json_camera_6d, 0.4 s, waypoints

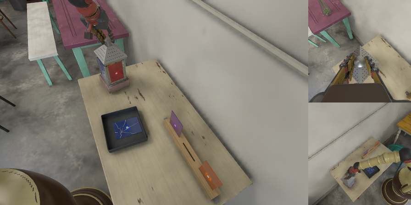R -226 -309 762, 3 12 99, 99 14 -5, 36. Camera 724, 5 -61 -79
{"arm": {"position": [-0.226, -0.309, 0.762], "rotation": [0.148, -0.983, 0.110, 0.989, 0.143, -0.048], "gripper": 0.036}}

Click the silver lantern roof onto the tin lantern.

{"arm": {"position": [-0.233, -0.312, 0.762], "rotation": [0.144, -0.983, 0.110, 0.989, 0.140, -0.039], "gripper": 0.000}}
